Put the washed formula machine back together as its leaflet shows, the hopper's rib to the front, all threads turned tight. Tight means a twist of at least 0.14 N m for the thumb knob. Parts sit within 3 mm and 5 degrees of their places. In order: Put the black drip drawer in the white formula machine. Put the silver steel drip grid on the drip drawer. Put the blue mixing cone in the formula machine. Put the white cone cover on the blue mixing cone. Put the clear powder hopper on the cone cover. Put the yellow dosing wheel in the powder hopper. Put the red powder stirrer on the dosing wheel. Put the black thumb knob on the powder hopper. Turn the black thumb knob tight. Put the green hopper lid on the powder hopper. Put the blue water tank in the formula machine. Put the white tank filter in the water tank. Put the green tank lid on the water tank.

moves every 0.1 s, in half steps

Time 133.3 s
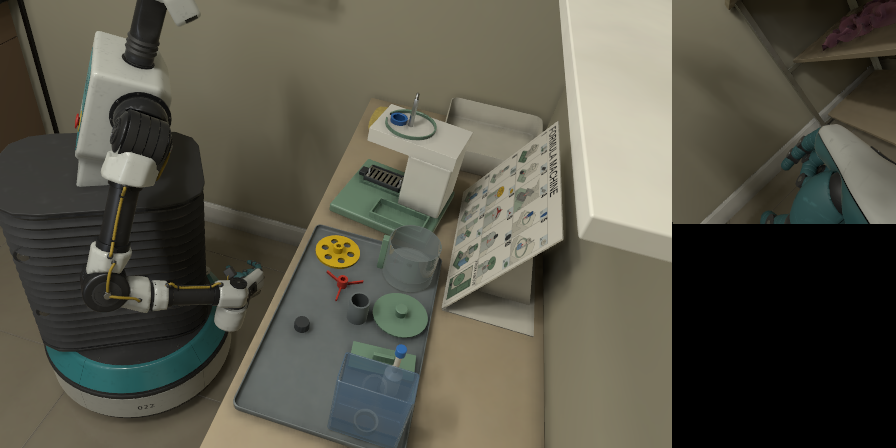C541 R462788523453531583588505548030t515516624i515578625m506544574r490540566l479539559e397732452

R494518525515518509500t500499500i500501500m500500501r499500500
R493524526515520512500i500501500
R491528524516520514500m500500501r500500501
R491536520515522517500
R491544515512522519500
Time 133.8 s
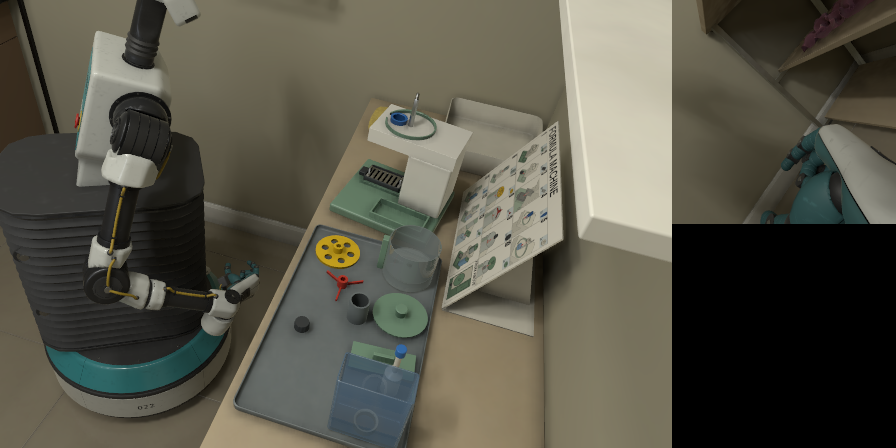C541 R461794529466514593594510532031t515515624i515578625m506544575r490540566l479539559e395735460

R491554508508520521500
R493560500507518522500
R493570485500514523500
R494576471496510524500
R496572455492504521500
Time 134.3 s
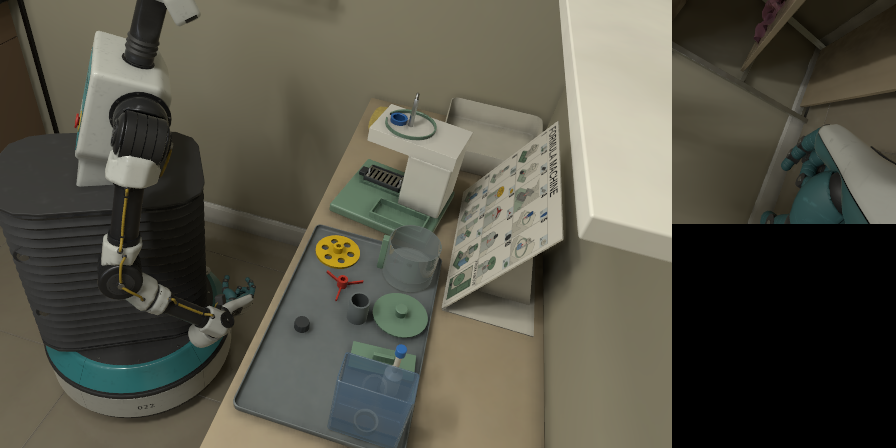C541 R459812527479505598594529519031t515515624i515578625m506544575r490540566l479539559e402739466

R500564443489500521500
R504556434487496517500
R507548428485490514500
R511536423481486512500
R511528420481484512500
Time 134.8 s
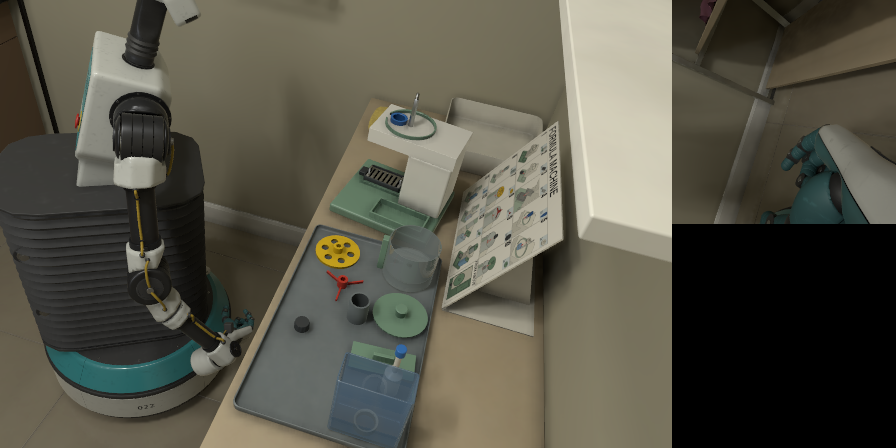C541 R461827509473512595587545519031t515515624i515578625m506544575r490540566l479539559e418739464

R510520425482480509500
R510512433484476508500
R507504444483472506500
R502498461486472504500
R498494478489470502500
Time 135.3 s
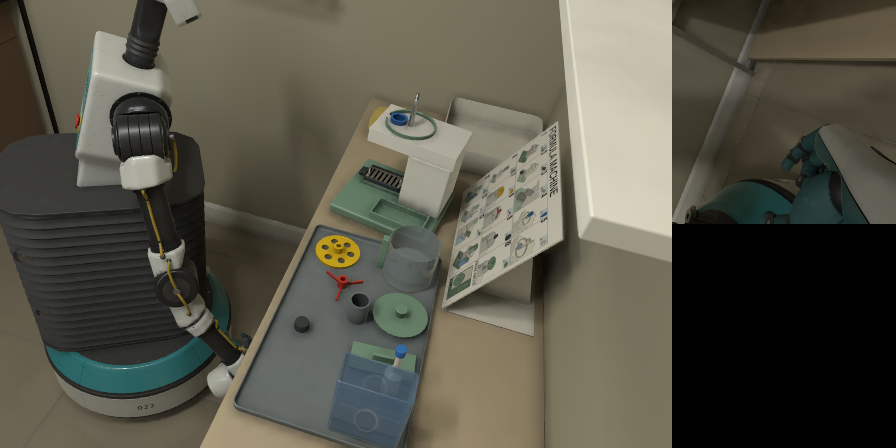C541 R462831493452523585579554530031t515515624i515578625m506544575r490540566l479539559e434737462

R496494493491470501500
R493494504493468497500
R492494514497468495500
R493494523499470494500
R492496529499470494500
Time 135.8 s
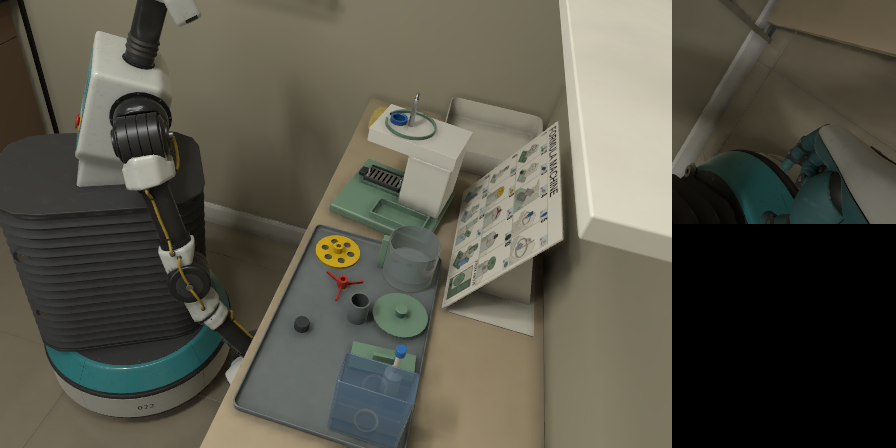C541 R460831493432528567569554548031t515515624i515578625m506544575r490540566l479539559e440736466

R489496535500470493500
R492496540502470492500
R491496543504470491500
R493498545504470488500
R492498547504472488500
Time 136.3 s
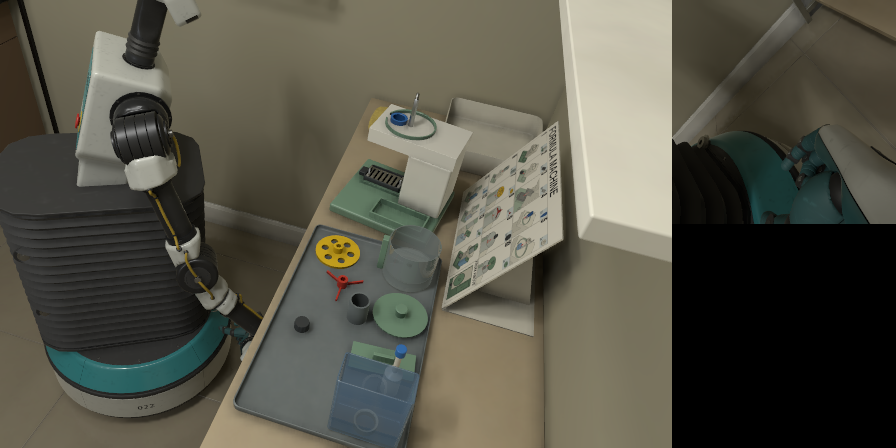C541 R457831502418533547558548566031t515515624i515578625m506544575r490540566l479539559e443738475

R493496549506472487500
R493496554506472487500
R494498555508472486500
R493496556508474486500
R495494557508474486500
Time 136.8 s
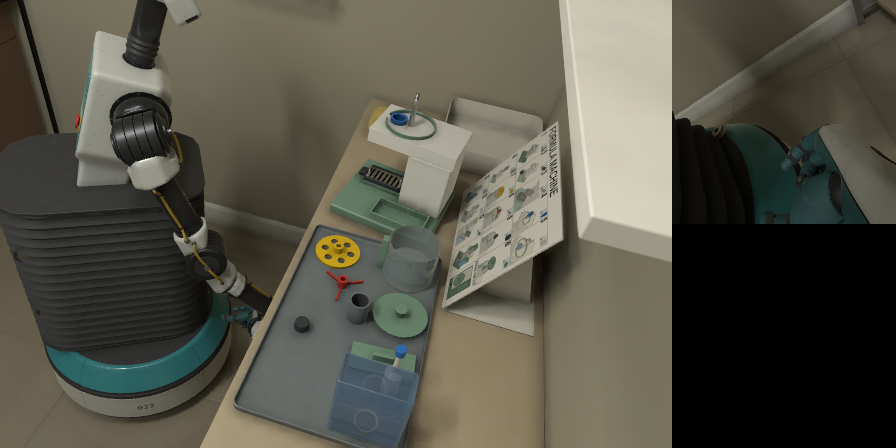C541 R456832516413541529544537582031t515515624i515578625m506544575r490540566l479539559e446738486

R492496559509474485500
R496494561511476484500
R495492564511476484500
R495492564511476484500
R496490566510476482500
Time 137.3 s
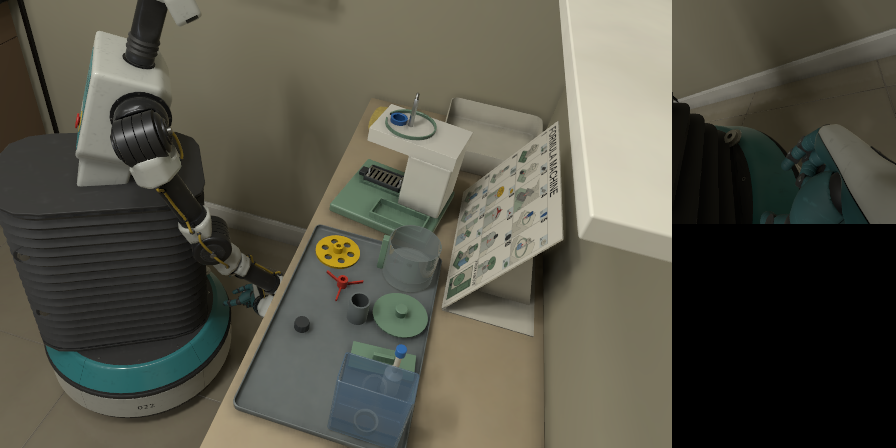C541 R455832531415551513529523593031t515515624i515578625m506544575r490540566l479539559e448737498

R496490566510478482500
R493488568513478483500
R496486569513478483500
R495486567513480483500
R495484564513482483500
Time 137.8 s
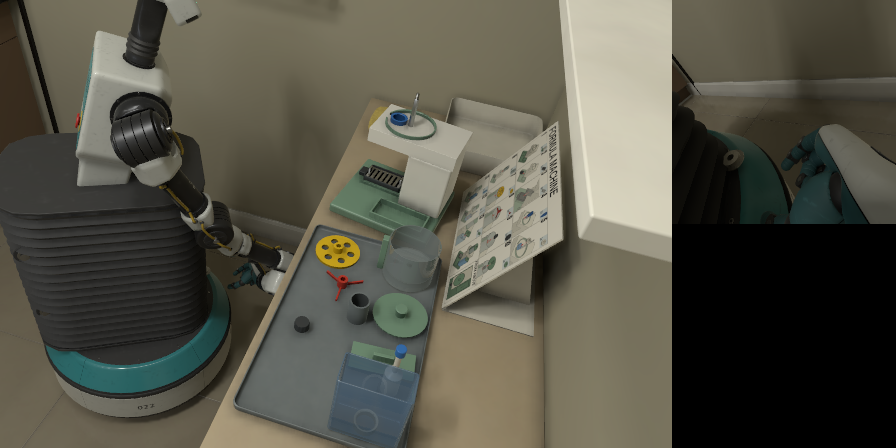C541 R454830548423563503512509599031t515515624i515578625m506544575r490540566l479539559e446735509

R495484557512484485500
R493486549510486489500
R491490539506490491500
R485496526506492494500
R478500514
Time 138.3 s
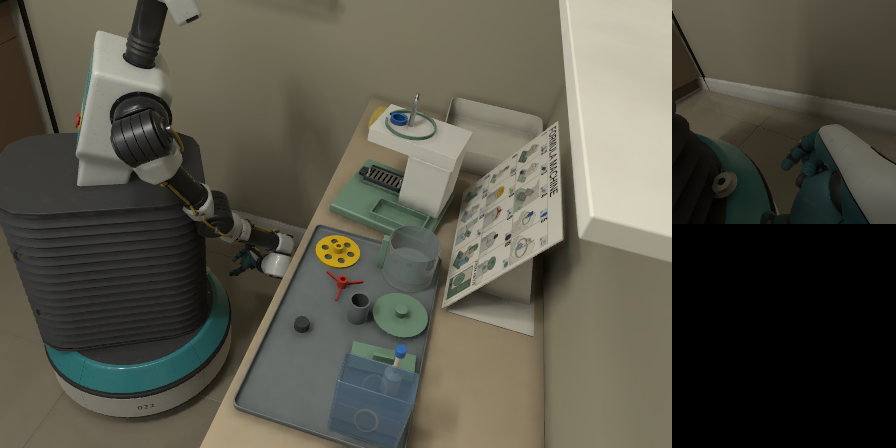C541 R452828560429570500501500600031t515515624i515578625m506544575r490540566l479539559e446733516

R477504505500500500500
R471506499499500503500
R473506498499500503500
R471506499499500503500
R471506499499500503500
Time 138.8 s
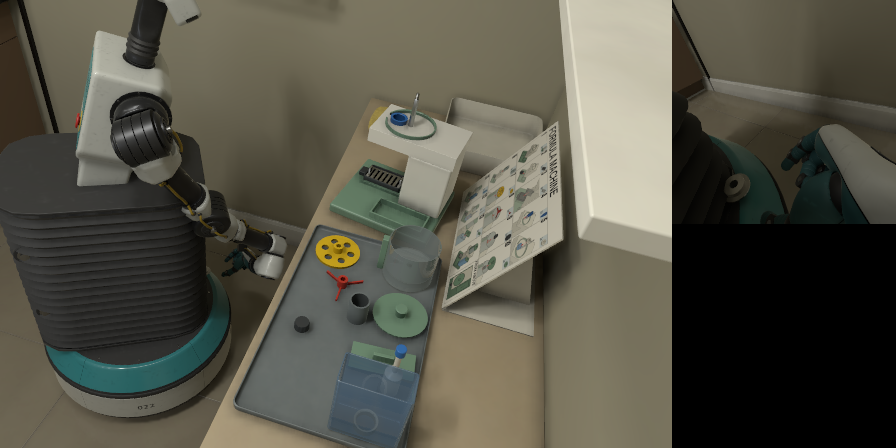C541 R445831560428569500500500600031t515515624i515578625m506544575r490540566l479539559e443734517

R472506501499500503500e515492505
R473506503
R477504500501500502500
R478504499
R488502500
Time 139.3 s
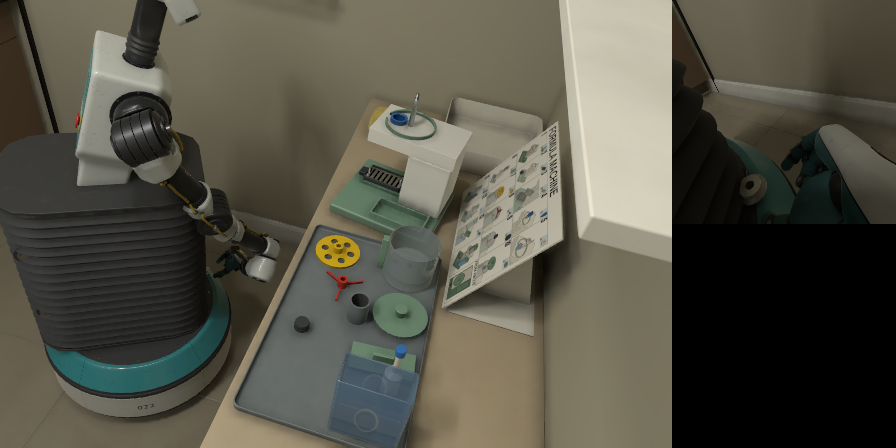C541 R439833560426567500500500600031t515515624i515578625m506544575r490540566l479539559e445733518

hold
hold
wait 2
R496498500t500501500
R492498503t500506500i500495500m500500499r500500499
R488500503t500503500i500497500r500500499
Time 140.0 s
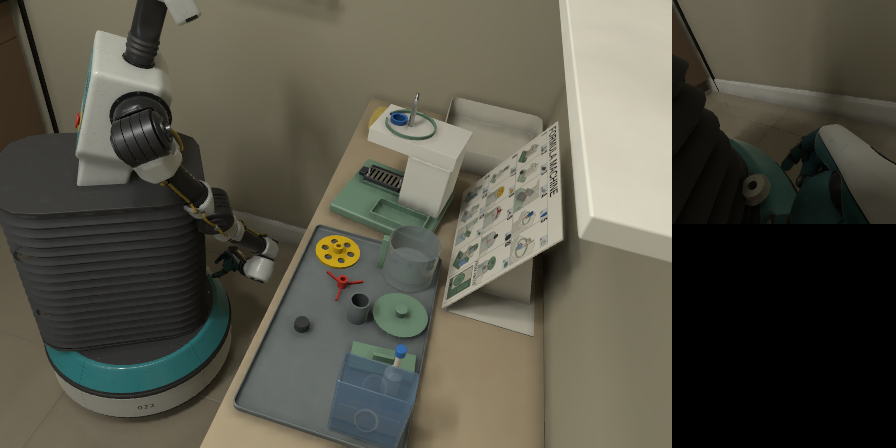C541 R438833561426567500500500600029t515517624i515577625m506544575r490540566l479539559e445732518

R484502501t500507499i500493499m500500499e504498502
R481502500t500499500i500501500m500500501r500500501e496502500
R484502501i500501500m500500501e485506498
R483502499e490504499
R485502498498502501500t500499500e503500501
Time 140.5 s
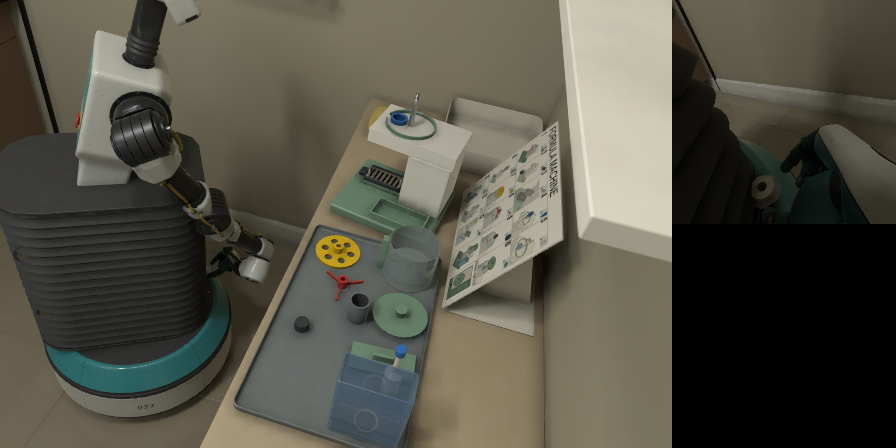C541 R434835561426567500500500600026t515518624i515575625m506544575r490540567l479539559e444733518

R487498501499502503500e497502499
R487498501e486506497
R487498501e493504500
R487496499499500503500e506498501
R490496499e511496503
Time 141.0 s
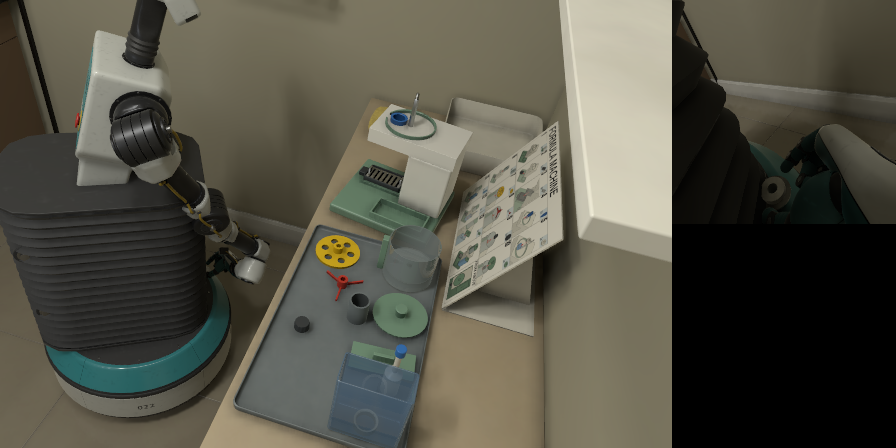C541 R430835561425566501501500600026t515518624i515575625m506544575r490540567l479539559e443733518

R490496499e508496502
R493496500e506498501
Re503500501
Re500502500
Re500502500
Re500502500
Re500502500
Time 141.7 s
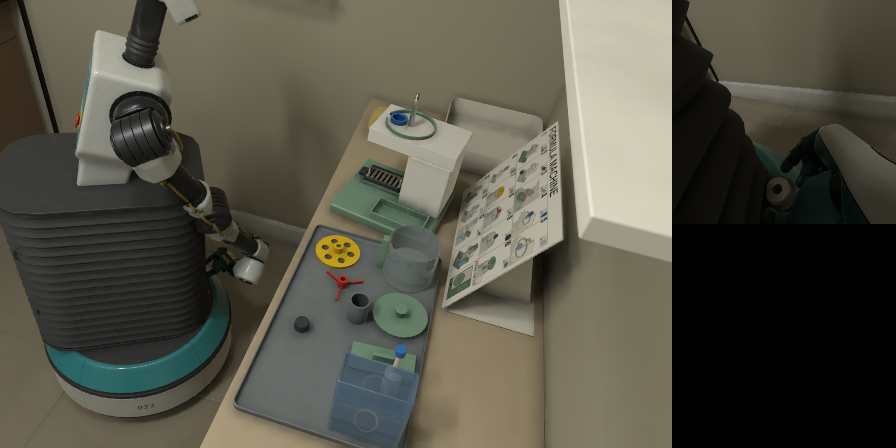C541 R429835561424565501501500600026t515518624i515575625m506544575r490540567l479539559e444732518

R497496499e506500501
R496496498e510498501
R499496498500500500500e507498500
Re503502501
Re500502500
Re500502500
Re500502500
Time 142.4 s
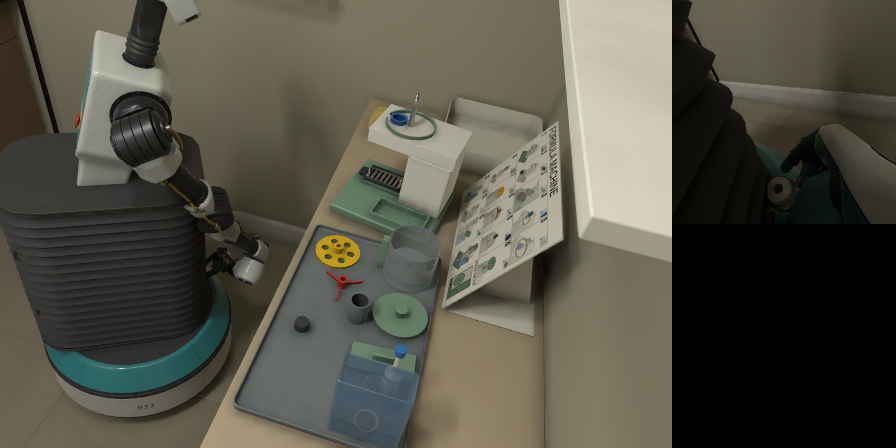C541 R429835561424565501501500600026t515518624i515575625m506544575r490540567l479539559e445732519

Re500502500
Rt500503500i500499500m500500499r500500499
Rt500505500i500496500m500500497r500500497l500501498
R500498500m500500499r500500499l500501500
Rt500504500i500496500m500500501r500500501l500500501
Rt500504500i500497500
Rt500504500i500497500
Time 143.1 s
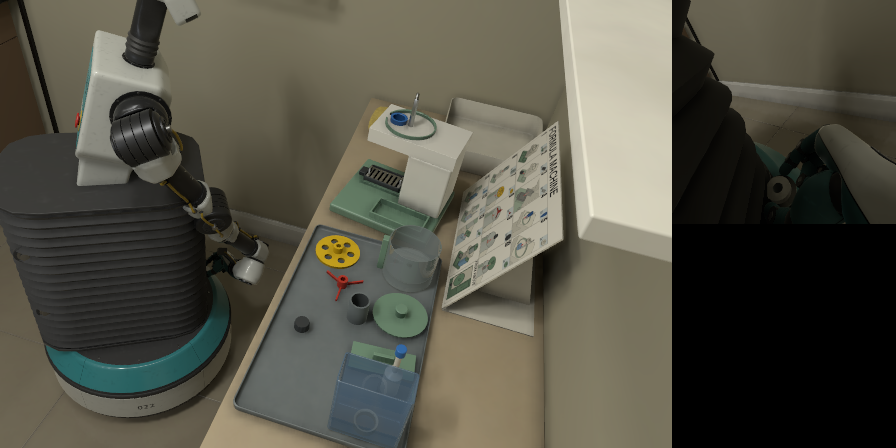C541 R429835561424565501501500600018t515524624i515570625m506543574r490540566l479539560e444733518

Rt500504500i500497500
Rt500504500i500496500
Rt500505500
Ri500496500
Rt499500500i500498500
Rt499505498i500496499m500500499r500500499l500500499
Rt500506498i500496499m500500497r500500497l500500498
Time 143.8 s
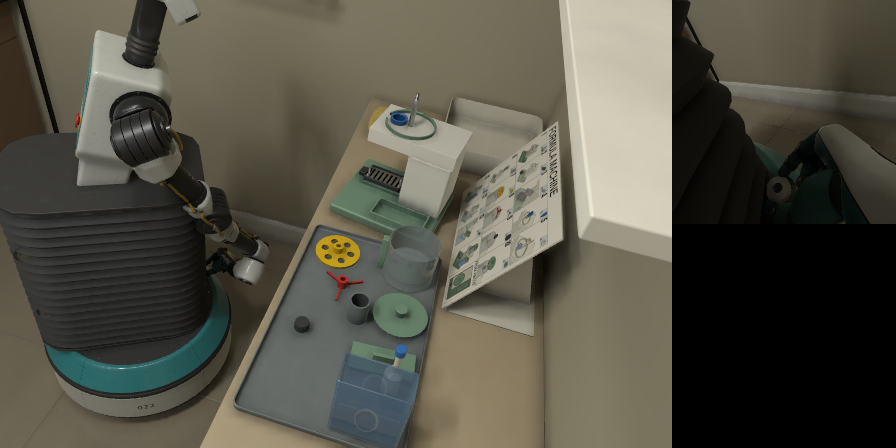C541 R429835561424565501501500600013t516527625i515567625m506543574r490540566l479539560e444732518

Rt500507498i500495499l501500497
Rt500506499m500500497r500500497
Rm500500497r500500497l501501498
hold
Rm500500497r500501498l500501498
hold
R497496499
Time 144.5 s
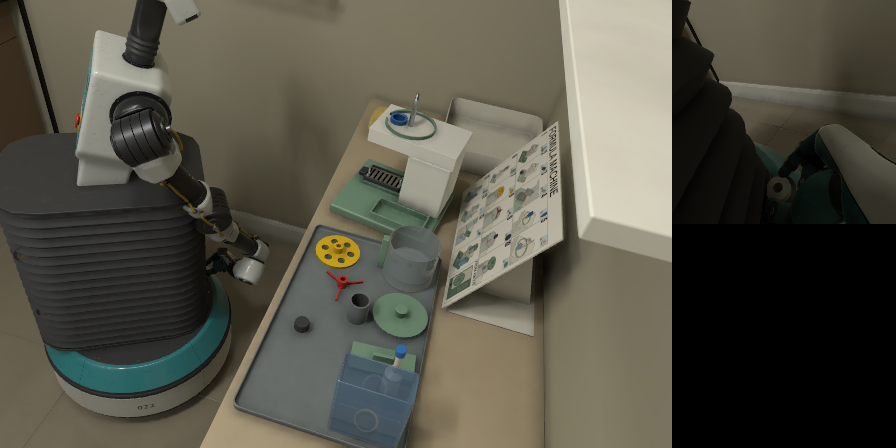C541 R429835561424565501501500600012t516528624i515567625m507544568r491540561l479540555e444732518

hold
R499492498501500502500
R499490498500500504500t500505499i501496499r499501499
R500490500r499501500
R498490501499500503500m500500501
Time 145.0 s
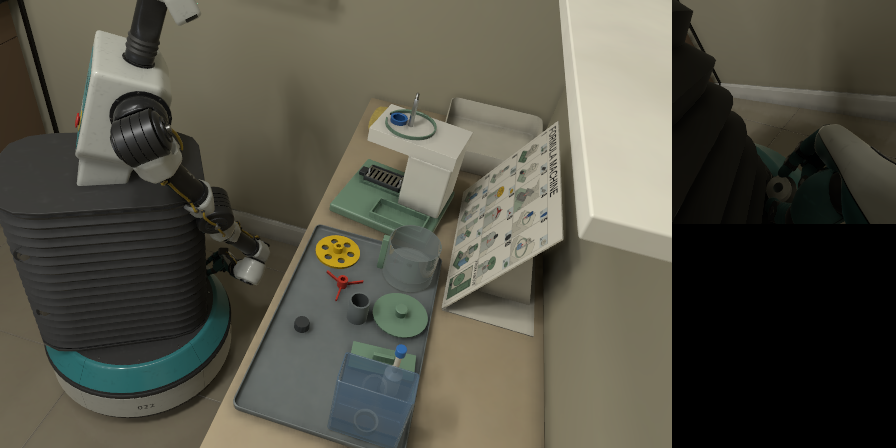C541 R429834561423564501501500600012t515528624i515567625m507544567r490541560l479540555e446732519

R499490503499500503500
R498494501
hold
hold
hold
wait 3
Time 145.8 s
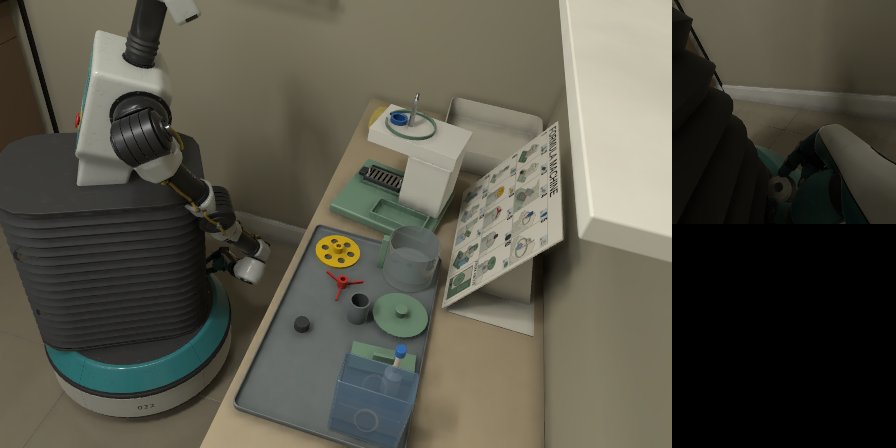C541 R429833561422563501501500600012t515528624i516567625m507544568r490541560l479540555e446731519

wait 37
Rt501504499i500495499
hold
hold
hold
hold
hold
hold
hold
hold
hold
R516494499501500497500
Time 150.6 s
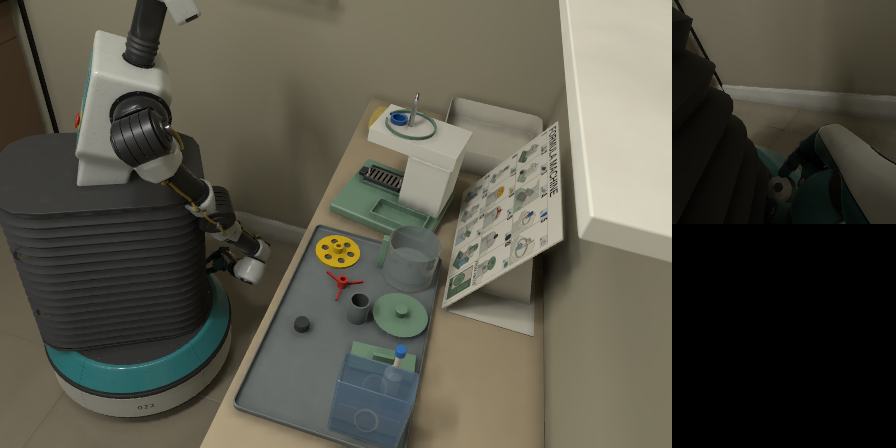C541 R429833561422563501501500600012t516528624i515567625m507544568r490541560l479540555e446731519

R535492499500500496500e494504494
R552484500500500496500e499502494
R554478499e506500494
R552476496502502499500e528490496
R542478492503506501500e535488492
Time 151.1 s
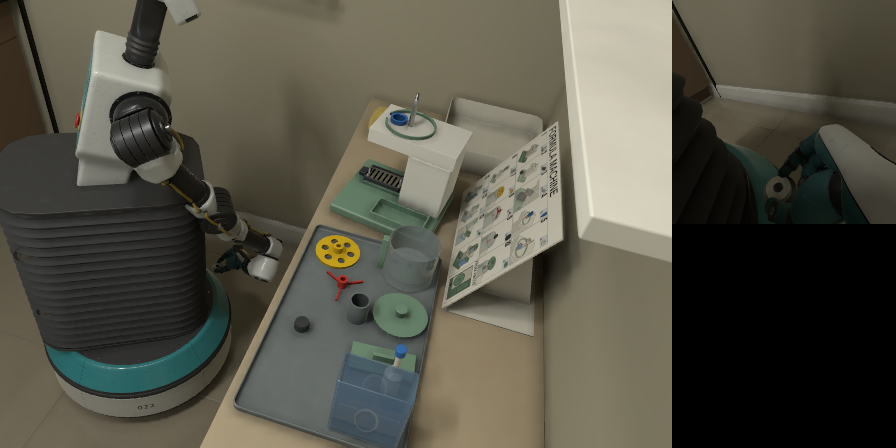C541 R441830561424565501502500600012t516528624i515567625m507544568r490541560l479540555e448731518

R534480486507514507500e528494480
R528482478510522513500e514508465
R529480470514526515500e507512455
R533476465517530513500e500514448
R533476458519532512500e499516442
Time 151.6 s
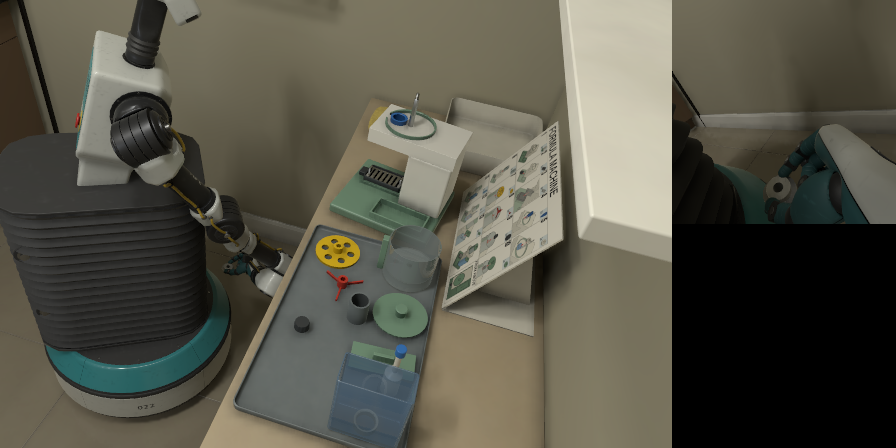C541 R450825555420556523521491597012t516528624i515567625m507544568r490541560l479540555e453732509

R537474453521534511500e489520436
R539474450523532507500e483520435
R539474442523532502500e484516432
R539472433522532498500e480514430
R533472425522532493500t500505499i501494499e473512427
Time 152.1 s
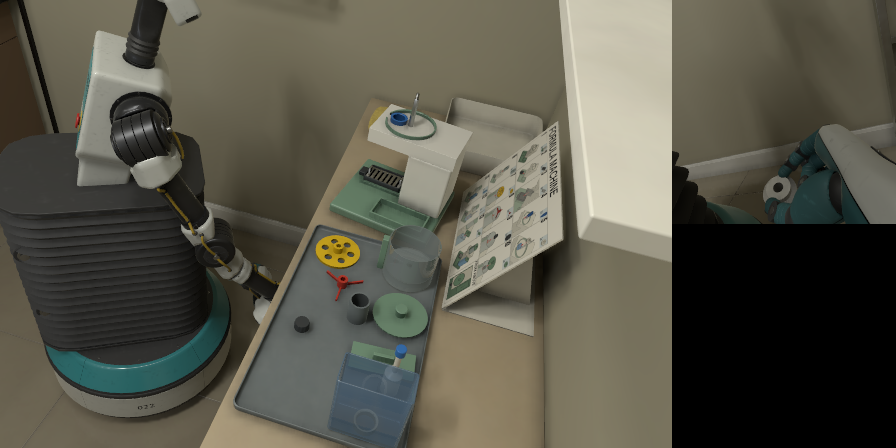C541 R462819542429545555548474584012t516528624i515567625m507544568r490541560l479540555e449736492

R522478411519532488500m500500499
R511480404515532483500r500500499
R490482398512528478500
R474480401506524472500
R464474419502516468500
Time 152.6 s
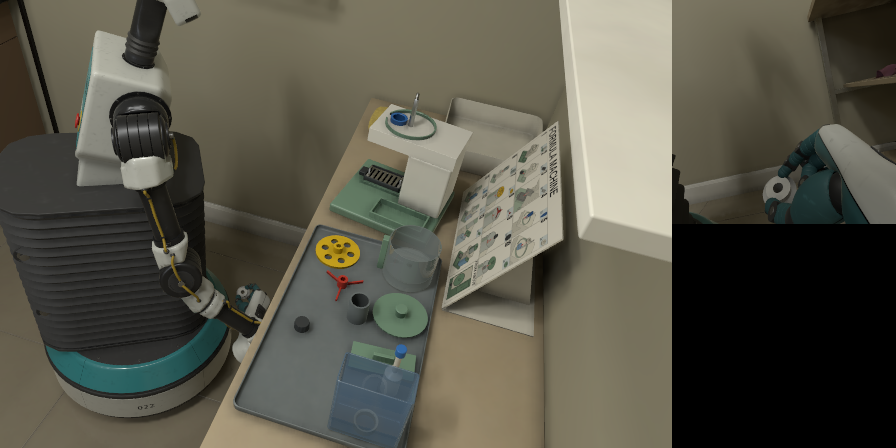C541 R464815518454547576561454565012t516528624i515567625m507544567r490541560l479540554e431739468

R460464443500508467500
R468448475502500466500
R478430502504494465500
R489414528507490465500i500496499
R498406542509486466500
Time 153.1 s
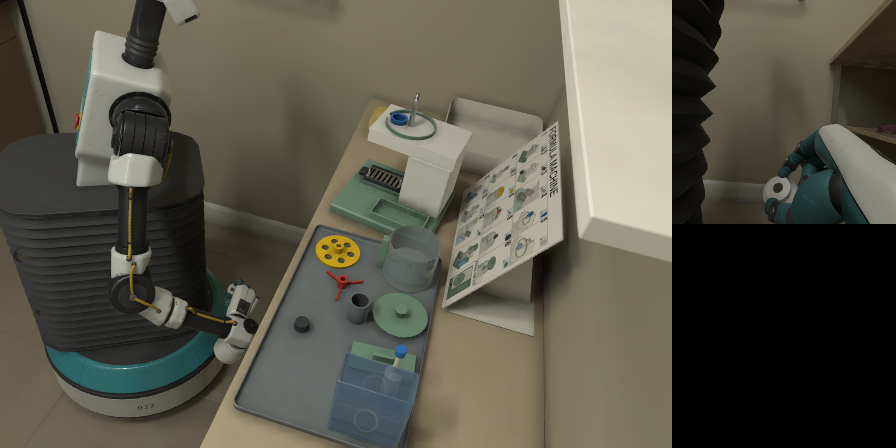C541 R458800513470557576543436564012t516528624i515567625m507544567r490541560l479540554e409734453

R504400552510486468500
R507400557511488469500
R507400557514488470500
R507398557514488470500
R507400557515490472500
